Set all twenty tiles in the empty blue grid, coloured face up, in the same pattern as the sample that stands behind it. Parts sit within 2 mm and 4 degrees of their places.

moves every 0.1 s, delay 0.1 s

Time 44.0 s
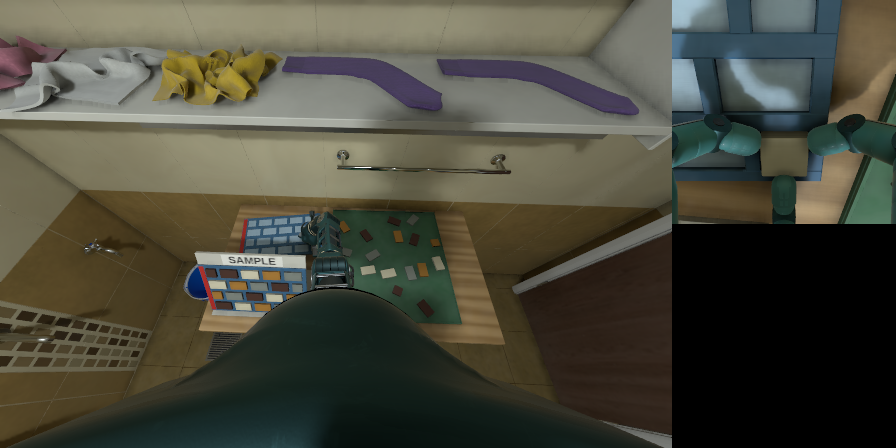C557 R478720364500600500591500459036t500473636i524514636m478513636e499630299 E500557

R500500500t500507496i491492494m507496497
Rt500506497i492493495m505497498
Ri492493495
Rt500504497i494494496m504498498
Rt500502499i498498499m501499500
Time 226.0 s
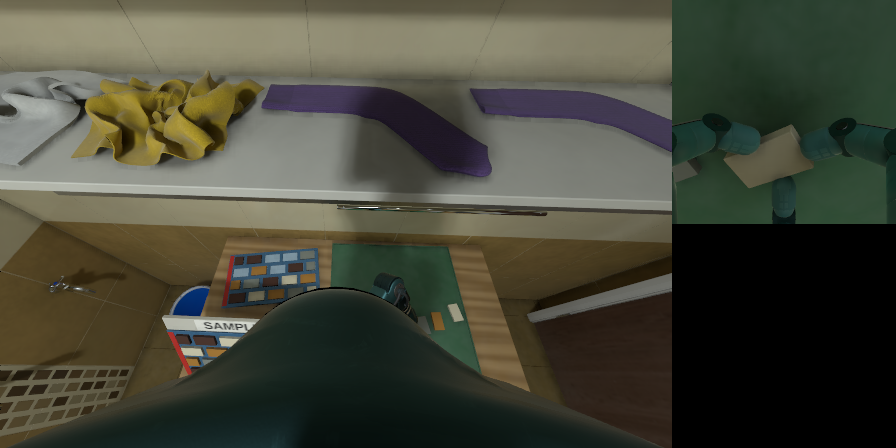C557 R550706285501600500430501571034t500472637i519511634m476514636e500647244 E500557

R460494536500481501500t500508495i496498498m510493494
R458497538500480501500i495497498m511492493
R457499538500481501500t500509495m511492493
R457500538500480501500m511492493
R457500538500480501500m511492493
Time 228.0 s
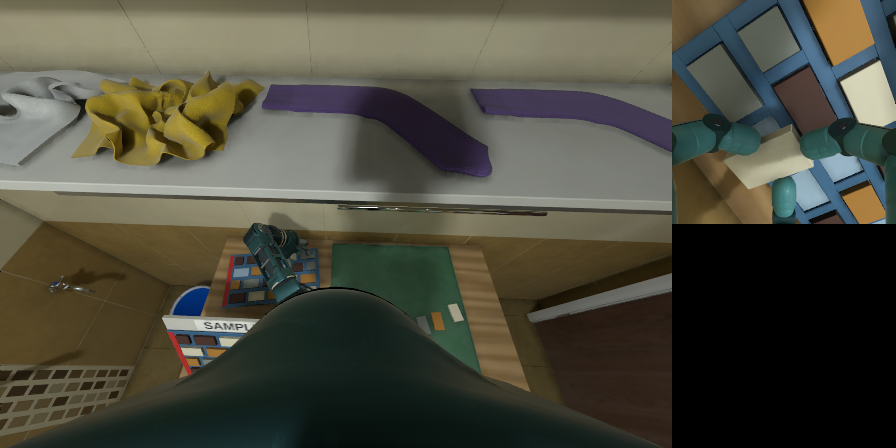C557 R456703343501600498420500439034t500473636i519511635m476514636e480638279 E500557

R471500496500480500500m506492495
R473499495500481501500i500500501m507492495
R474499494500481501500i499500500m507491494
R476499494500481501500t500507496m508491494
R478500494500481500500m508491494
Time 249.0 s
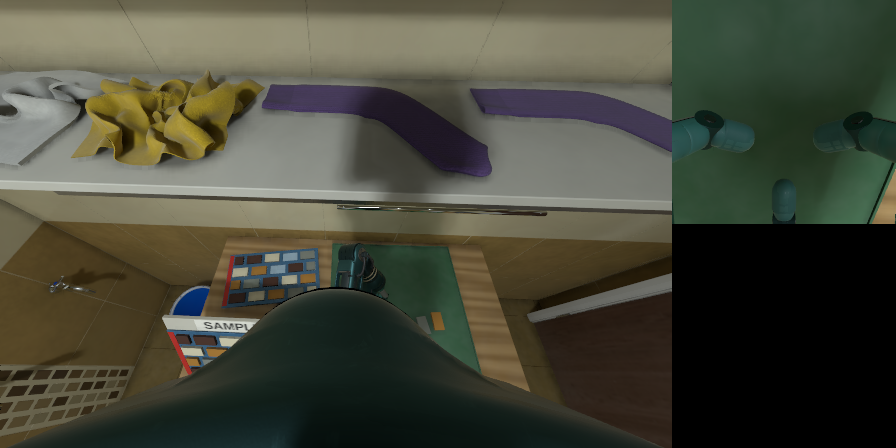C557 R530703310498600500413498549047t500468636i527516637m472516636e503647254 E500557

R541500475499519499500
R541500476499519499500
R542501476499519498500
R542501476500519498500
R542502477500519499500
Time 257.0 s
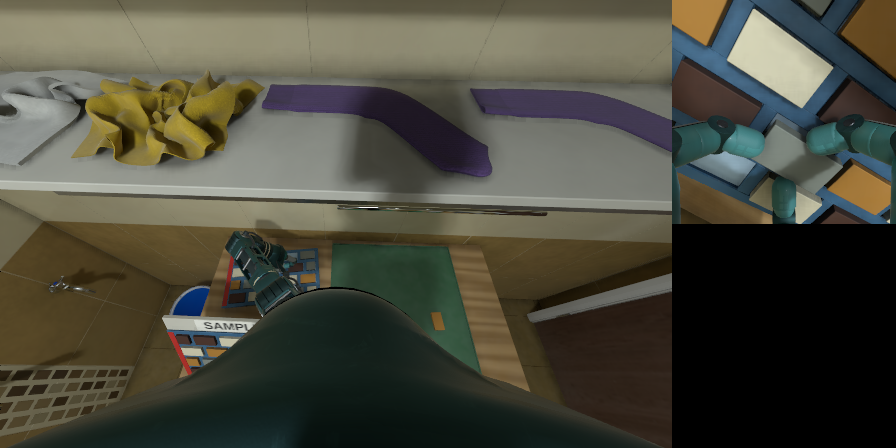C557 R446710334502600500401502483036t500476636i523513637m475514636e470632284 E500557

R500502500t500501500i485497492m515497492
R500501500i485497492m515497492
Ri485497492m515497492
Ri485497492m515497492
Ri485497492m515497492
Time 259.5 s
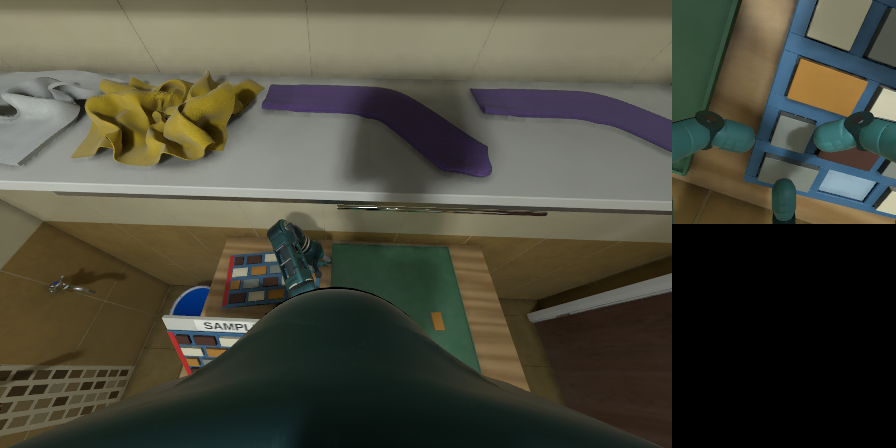C557 R481702336501600503401501514047t500468636i528516637m473516636e489641276 E500557

R552499486501514500500
R551499483501514500500
R551500480501515500500
R550500478501516500500
R549500477500516500500
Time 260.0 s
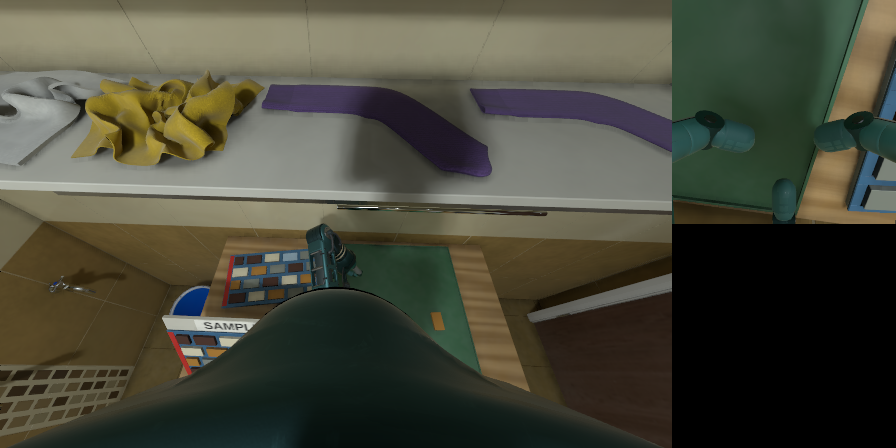C557 R509702328501600504408499539047t500468636i528516637m473516636e500645267 E500557

R547500476500517500500
R547500475500518500500
R546500475500518500500
R545500475499518500500
R544501476499519500500
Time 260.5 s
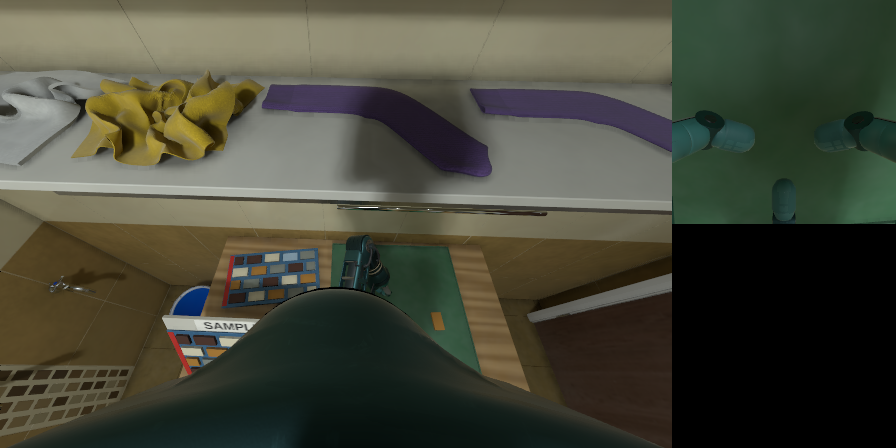C557 R532702317501600505423498564047t500468636i528516637m473516636e505646261 E500557

R543500477499519500500
R542500477499518500500
R543500477499518500500
R543501477498519500500
R543502476498519500500
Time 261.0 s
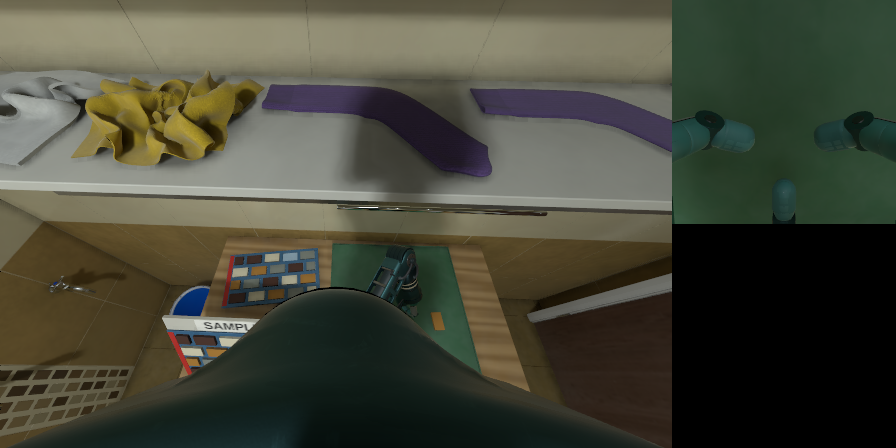C557 R556702304500600503449497586047t500468636i528516637m473516636e512646262 E500557

R544502476499518500500
R545503476499518500500
R543504477498517500500
R537504480498515500500
R529503484499512499500
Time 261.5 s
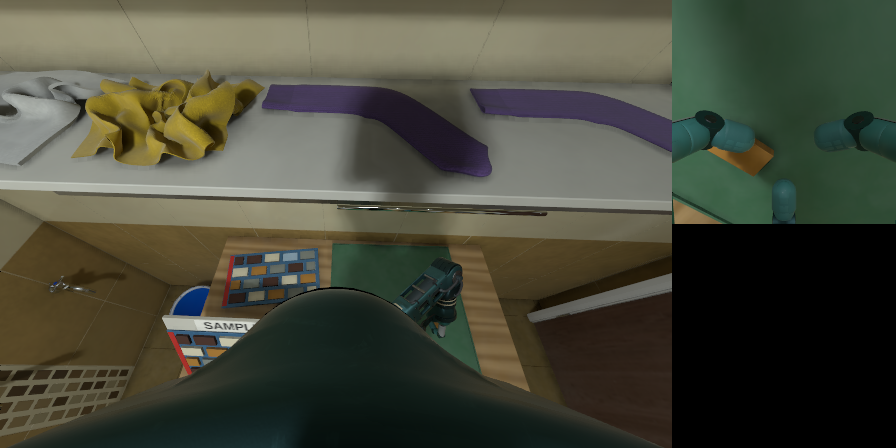C557 R581704290499600501483499599047t500468636i528516637m473516636e527642267 E500557

R519502490499508499500
R510501494499504500500
hold
hold
R500500501500500499500
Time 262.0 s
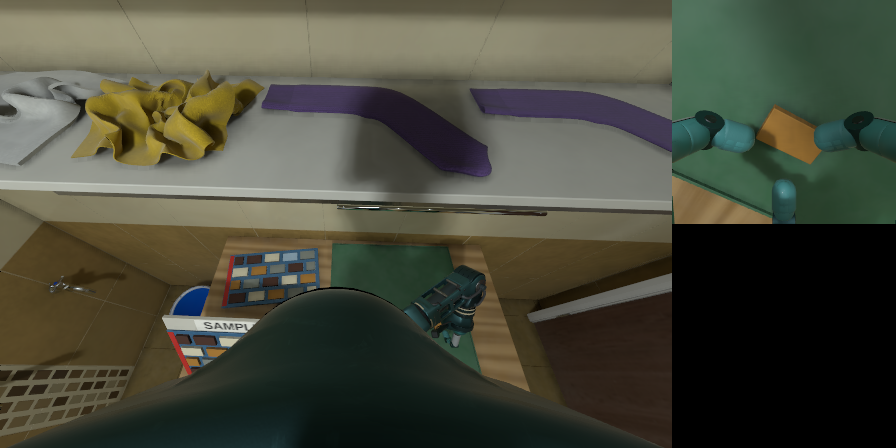C557 R591705285499600500497500600047t500468636i528516637m473516636e535638268 E500557

hold
hold
R500508500
R500515501
R500516501
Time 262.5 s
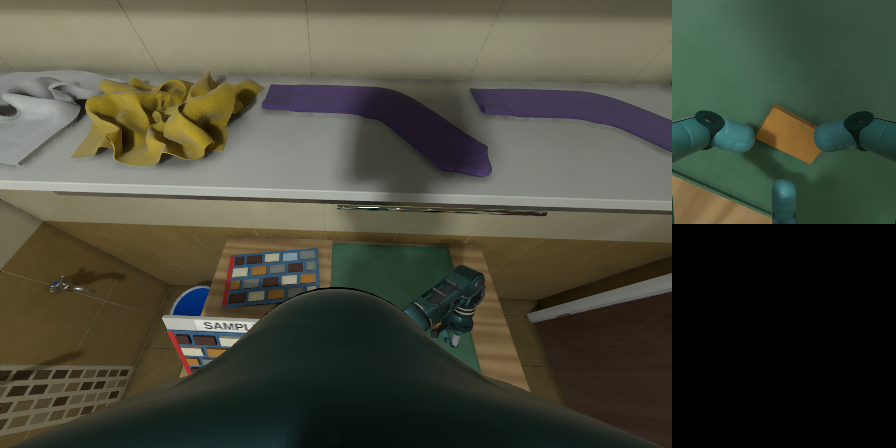C557 R591705285500600500497500600047t500468636i528516637m473516636e535638268 E500557

R500513500
R500510500
R500506500
R500503500
hold
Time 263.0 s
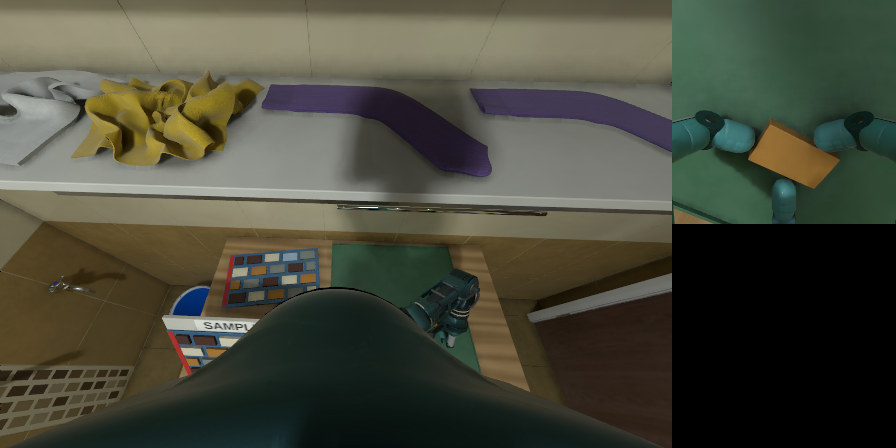C557 R591713285500600500497500600047t500468636i528516637m473516636e536637269 E500557

hold
Rt500502500i498499500m502499500
Rt500504500i496498500m504498500
Ri495497500m504498500
Rt500505500i495497500m504498500
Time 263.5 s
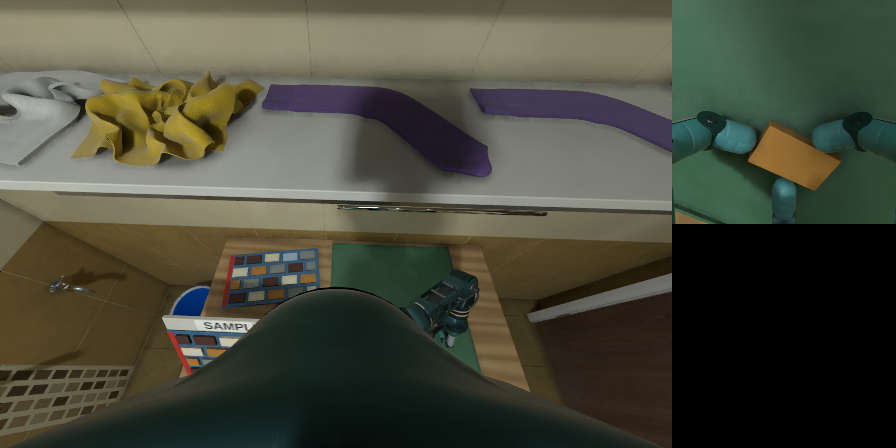C557 R591713285500600500497500600043t500470636i526515637m474515636e536637269 E500557

Rt500504500i496497500m501500500
Rt500500499i498499499m502499499
Rt500503498i493496496m507496497
Rt500505497i491495494m509495495
hold
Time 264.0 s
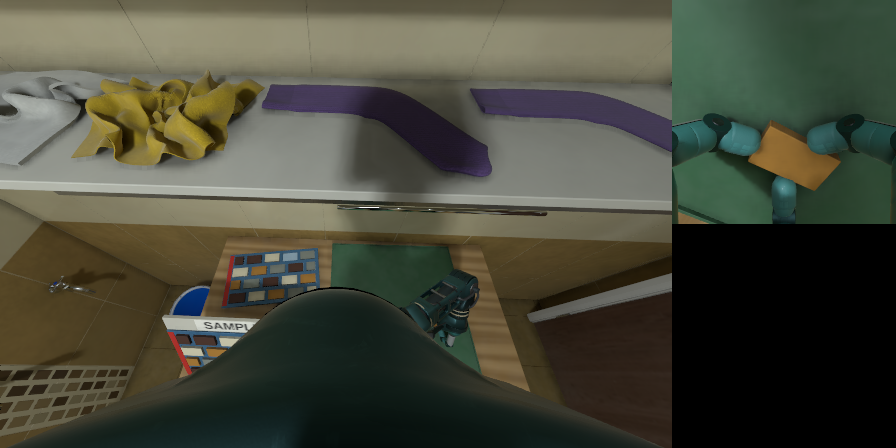C557 R591713285500600500497500600038t500473636i523514637m476514637e536637269 E500557

Rt500504498m509495495
Rm510495495
Ri490495494
Rm510494494
R500499500t500504498i490495494
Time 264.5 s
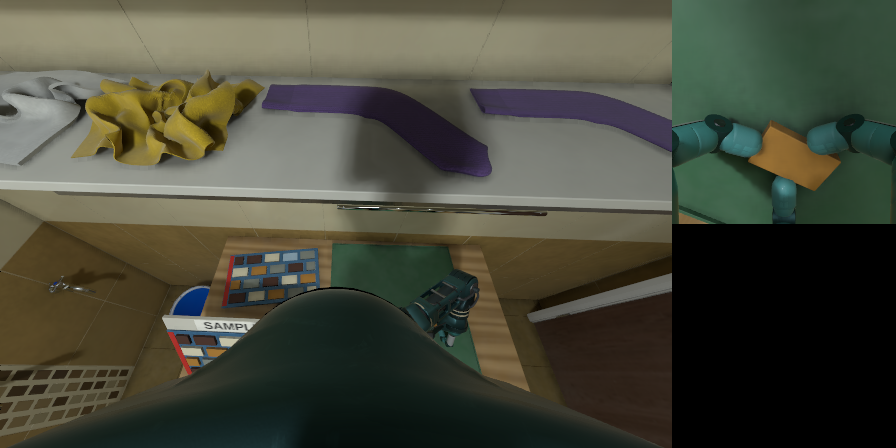C557 R591713285500600500497500600037t500474636i523514637m476514637e536637269 E500557

R500495500i489494494m511494494
R499491500t500505498i489494493
R495486503501498500500i489494493
R490483506501496500500m512494493
R481483512500492500500i488494493
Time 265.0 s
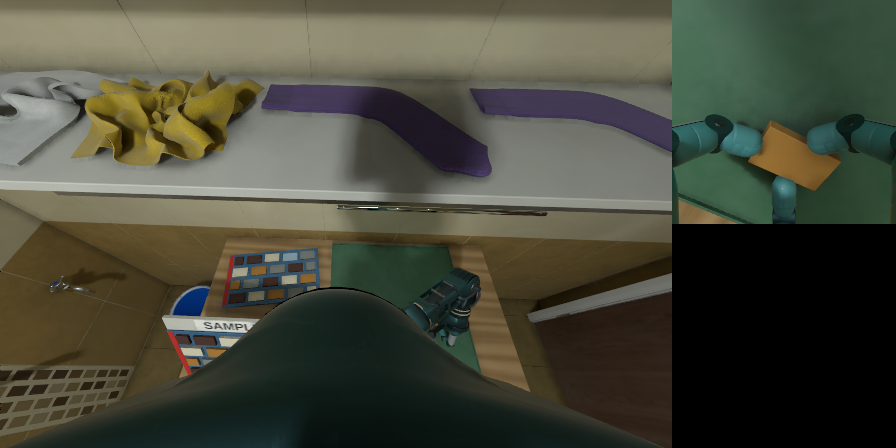C557 R590709286500600500496500600037t500475635i523513637m476514637e534638268 E500557

R472485518501488500500i488494493m512494493
R463490523501484499500t500505497i487494492m513493492
R459494526501482499500i487494492m513493492
R457497527501481499500i487494492m513493492
R456498527501481500500i487494492m513493492
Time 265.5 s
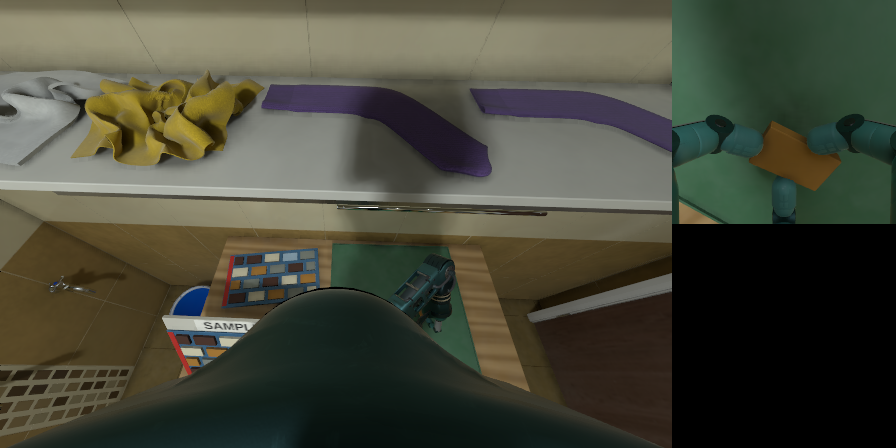C557 R574703296501600502472499596037t500475635i523513637m476514637e521643266 E500557

R455500527501481500500t500505498i487494492m513493492
R455500526502481500500i487494492m513493492
R454500526501481500500i487494492m513493492
R453500525501481499500i487494492m513494492
R453500524501481499500i487494492m513494492
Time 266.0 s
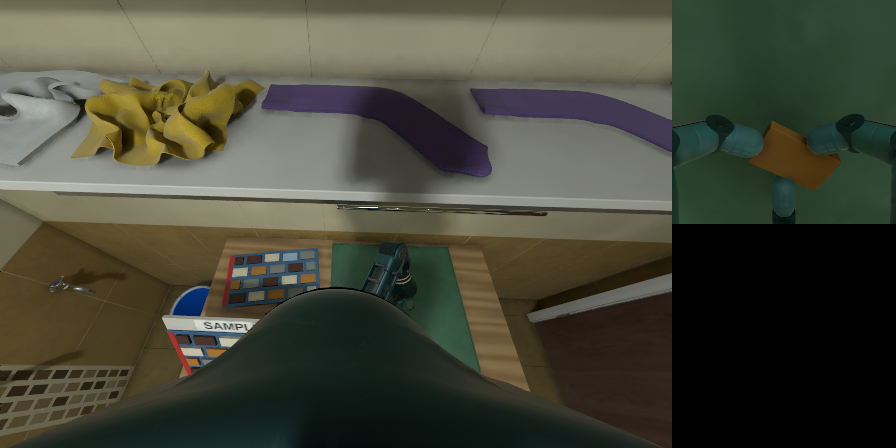C557 R550702310502600503441498580037t500475635i523514637m476514637e509646263 E500557

R452500524501481500500i487494492m513494492
R452500524500481500500i486494492m514494492
R451500523500482500500i486495492m514494492
R450500522500482500500i486495492m514494492
R450500521499481500500i486495492m514494492
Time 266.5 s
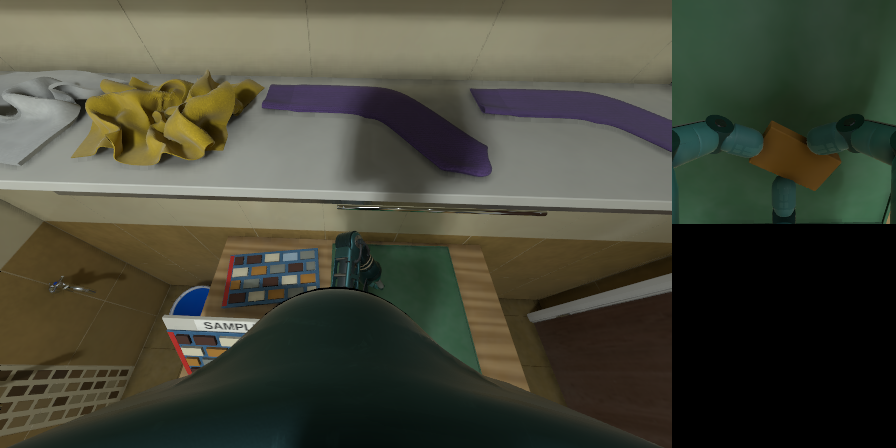C557 R525702322503600504417500555037t500475635i523514637m476514637e503646263 E500557

R449500521499481500500i486495491m514494492
R448500522499482500500i486495491m514494492
R448500521499483500500i486495491m514494492
R449500520499484501500i486495492m514494492
R449501520499485501500i486495492m514494492
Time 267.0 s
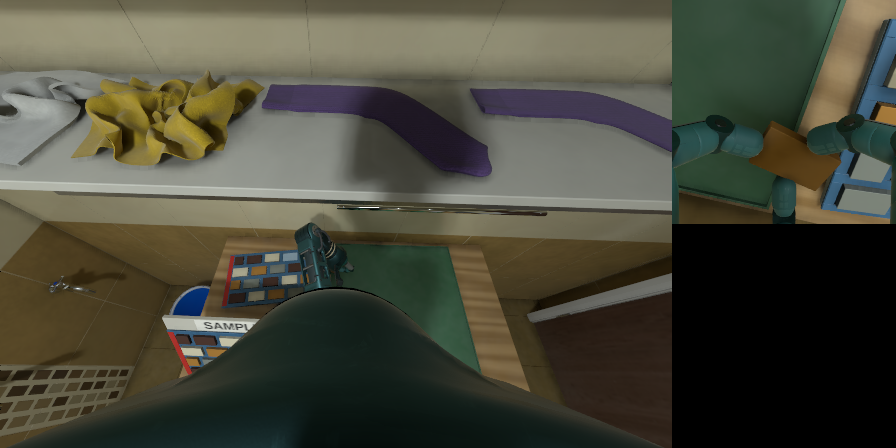C557 R497702333504600503403503524037t500475635i523514637m476514637e495644271 E500557

R449502521499486501500i486495492m514494492
R448504521498487501500i486495492m514494492
R449505521498488501500i486495491m514494492
R455506519499490500500i486495491m514494492
R463506516499492501500i486495492m514494492
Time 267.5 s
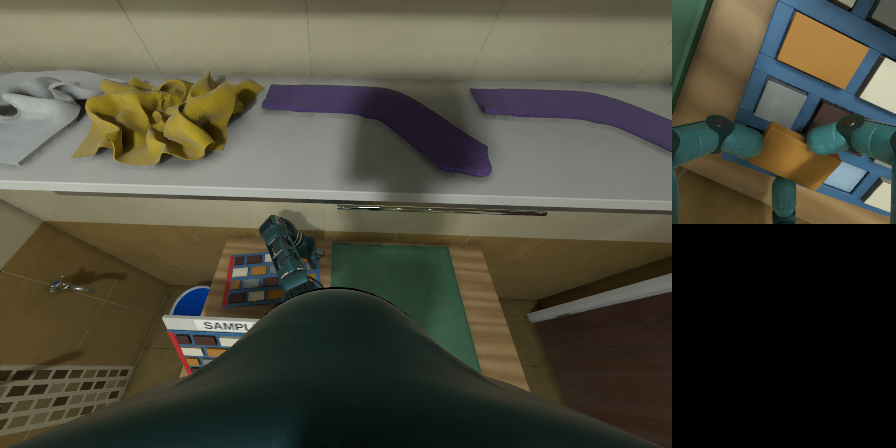C557 R470704343503600501400503499037t500475635i523514637m476514637e481636286 E500557

R474504511499495501500i486496492m514494492
R484502507500497501500i486496492m514494492
R493501503t500504498i486496491m514494491
Ri486496491m514494491
R500500500500500500500i485496492m514494492
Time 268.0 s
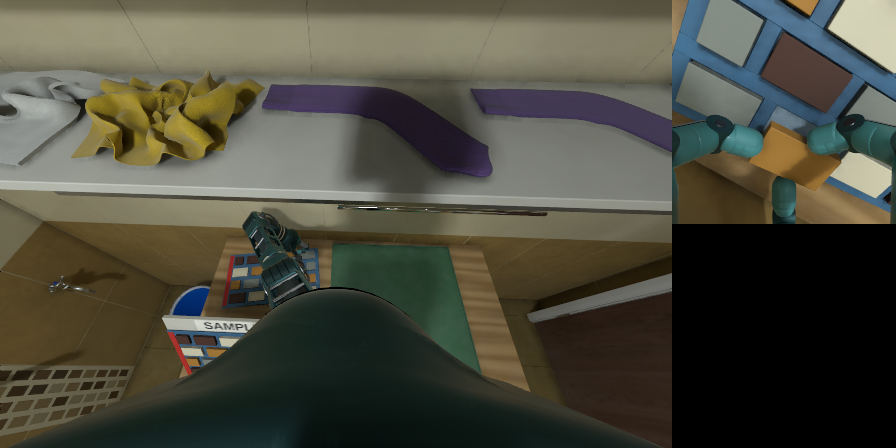C557 R457706348502600500400502490037t500475635i523514637m476514636e472627294 E500557

R500500500i485496492m514495492
Ri485496492m514495492
Rt500504499i485496492m514495492
R499503499i485496492m515495492
R498507498500499500500i485496492m514495492
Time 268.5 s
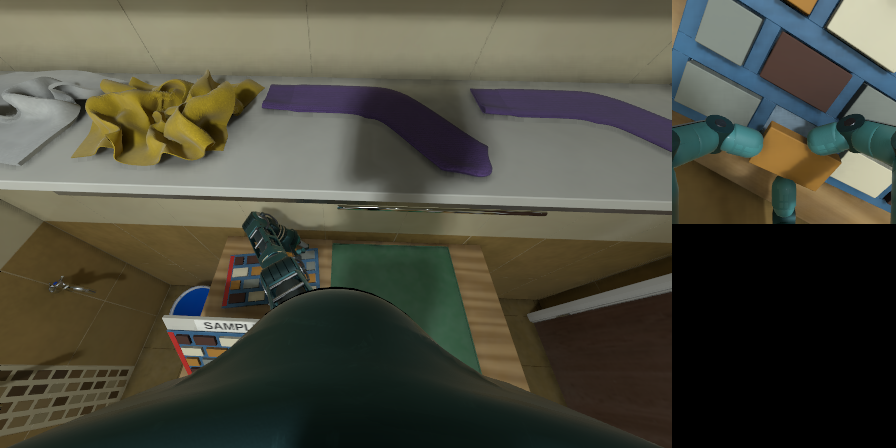C557 R457706349502600500400502490037t500475636i523514637m476514636e472626295 E500557

R498508498i485496492m514495492
R499508499i485496492m514495492
R500507500i485496492m515495492
R500505500i485496492m515495492
R500503500i485496492m514495492
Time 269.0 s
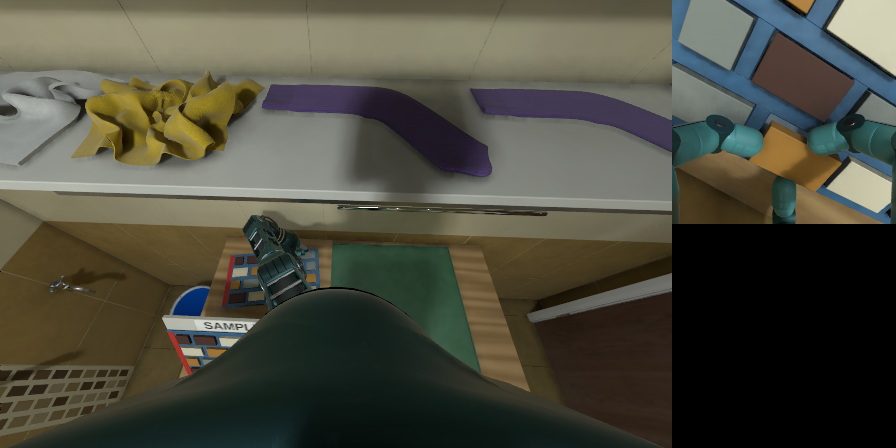C557 R456710348502600500401502489037t500475636i523514637m476514636e470624296 E500557

R500502500i485496492m514495492
Ri485496492m515495492
Ri485496491m515495491
R501500500i485496492m515495492
Ri485496492m514495492
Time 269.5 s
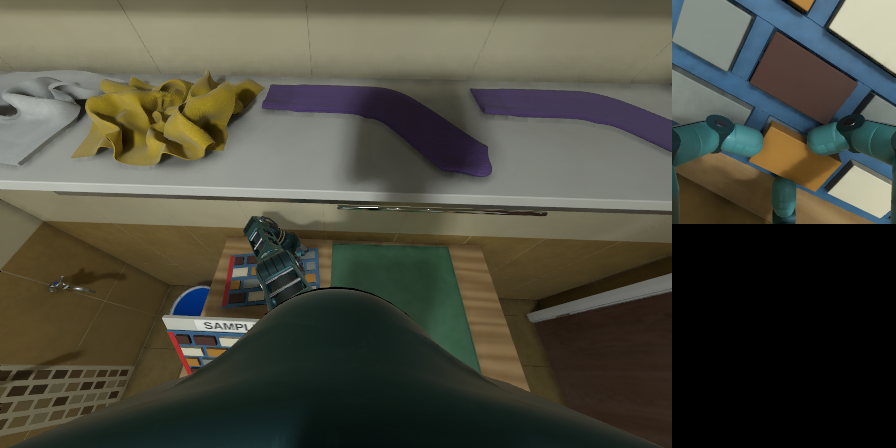C557 R456711348502600500401502489037t500475636i523514636m476514636e470624297 E500557

Ri485496492m514495492
Ri485496492m515495492
R500501500t500503499i489497494m511496494
Rt500501499i496499498m504499498
Rt500499500i501500500m499500500
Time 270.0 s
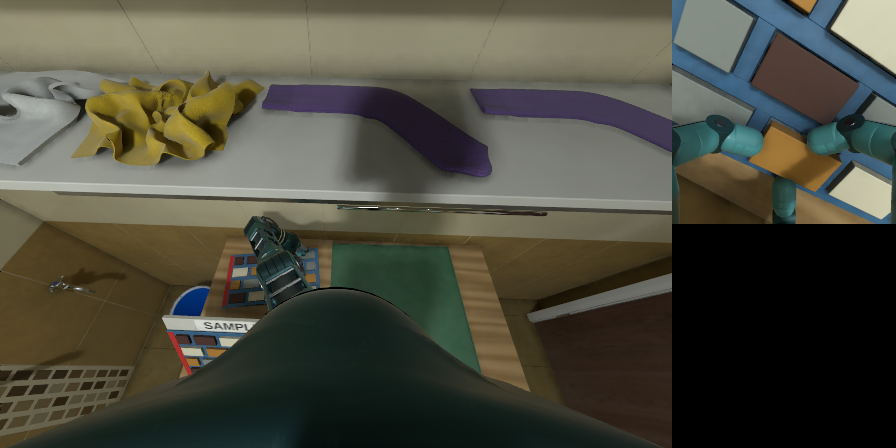C557 R457711348502600500401502489037t500475636i523514637m476514636e470624297 E500557

Ri501501500m499501500
Rt500498500i502501500m498501500
hold
R501499500m499500500
R501496500
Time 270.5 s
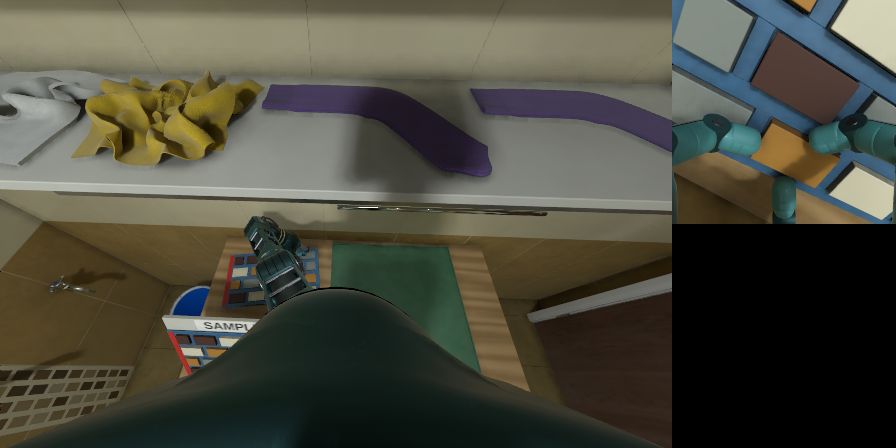C557 R456711348502600500401502489040t500473636i525514637m474515637e469623297 E500557

R501491500t500497500i502501500m499501500
R502486499499498500500t500496500i502501500m498501500
R504483499499496500500
R509483497500492501500t500495505i506503506m494503506
R515485495500489501500t500490512i507504511m494504511
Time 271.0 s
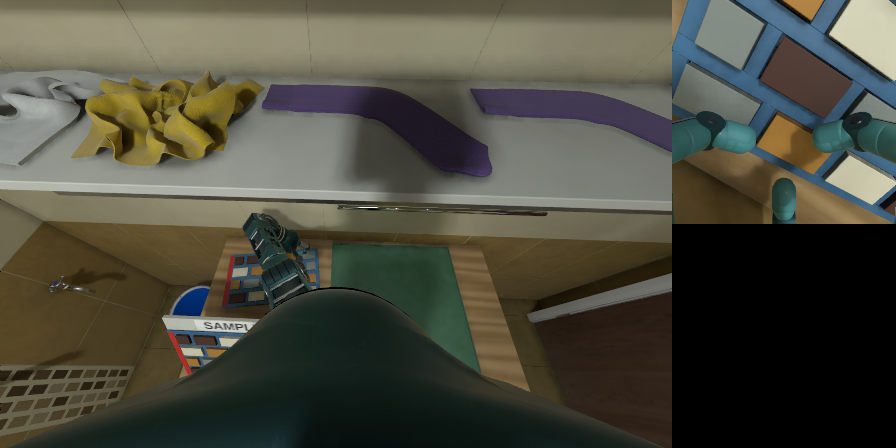C557 R457706348502600499401502487046t500469636i527516637m473516637e473628293 E500557

R521488494500486500500t500487515i508505513m492505513
R524488494500484500500i506504509m494503509
R525482495500483500500i505503505m495503505
R525475496500483500500t500498502
R523475496500483501500t500499500
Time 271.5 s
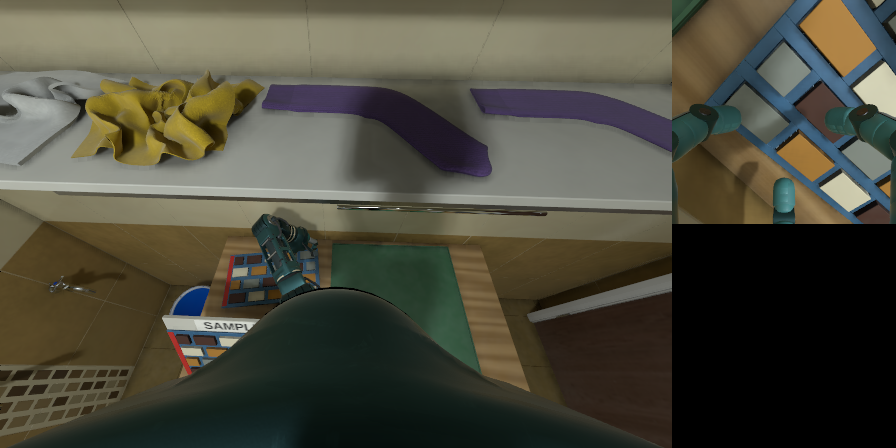C557 R468698345501600499408501462072t500455653i538522651m462522651e483638281 E500557

R520481495500483501500
R515489493500483500500
R509496491500483500500
R503500488500485500500
R499501488500488500500
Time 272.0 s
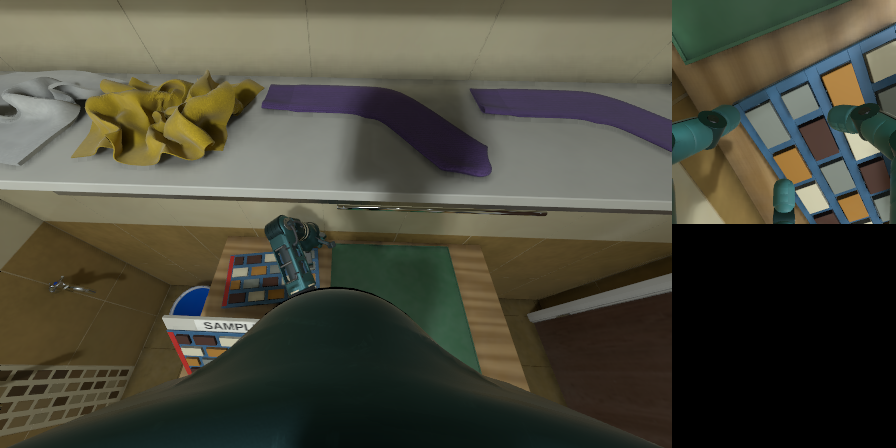C557 R477689342500600499424500435075t500454653i539523652m461523652e491643272 E500557

R496500490500491500500
R496500494500495500500
R498500497500498500500
hold
hold
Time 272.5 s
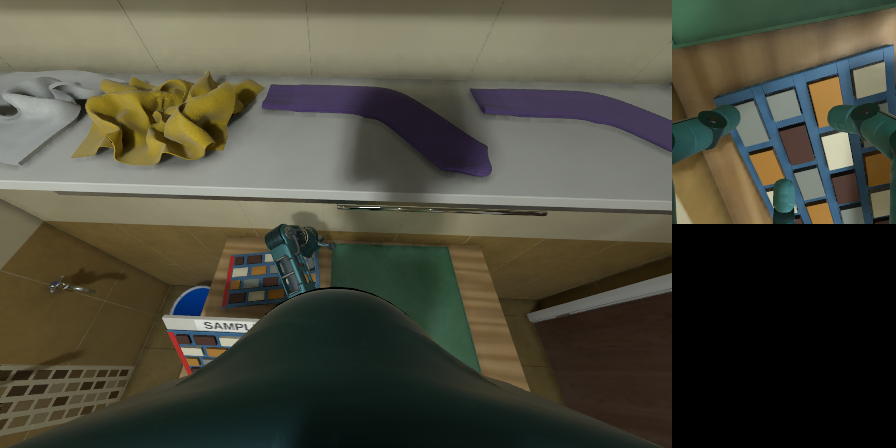C557 R476689338500600499434500425075t500454653i539523652m461523652e493645267 E500557

hold
hold
hold
hold
hold
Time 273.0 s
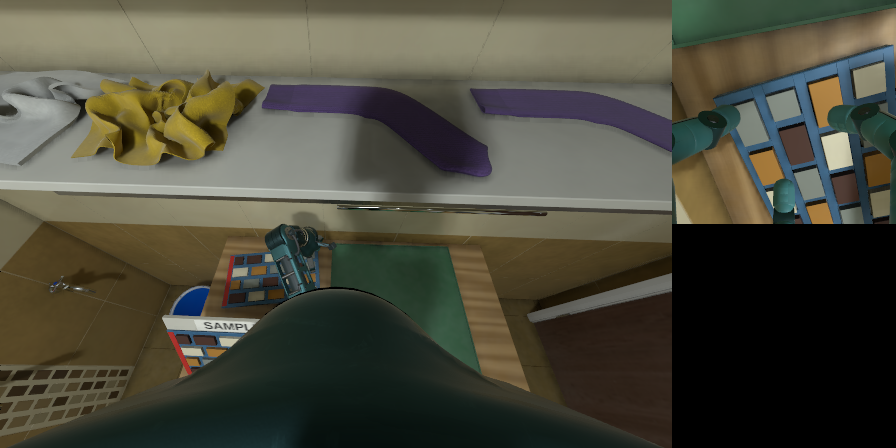C557 R476689338500600500434500425075t500454653i539523652m461523652e493645266 E500557

hold
hold
hold
hold
hold
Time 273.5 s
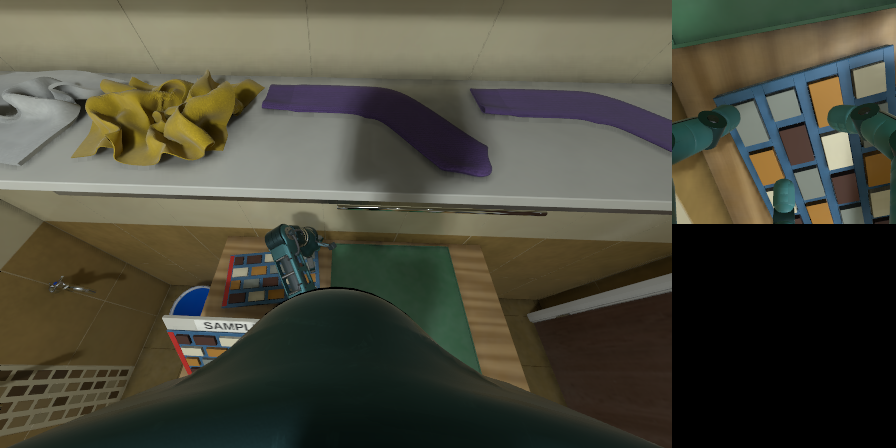C557 R476689338500600500434500425075t500454653i539523652m461523652e493645266 E500557

hold
hold
hold
hold
hold
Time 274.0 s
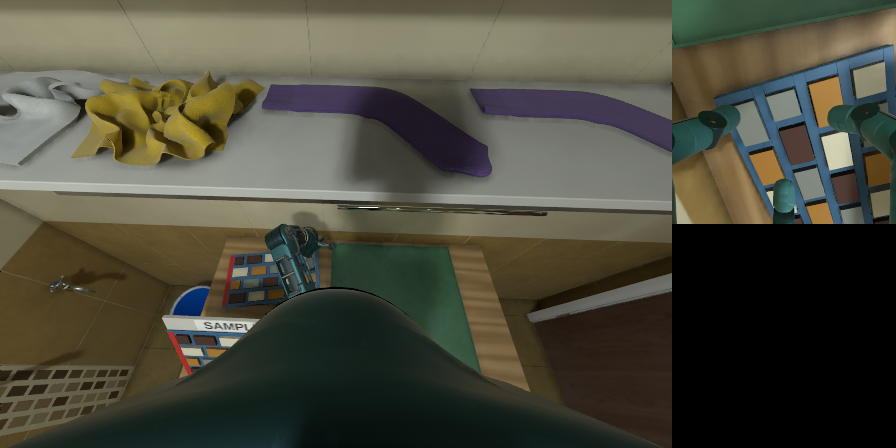C557 R476689338500600500434500425075t500454653i539523652m461523652e493645266 E500557

done
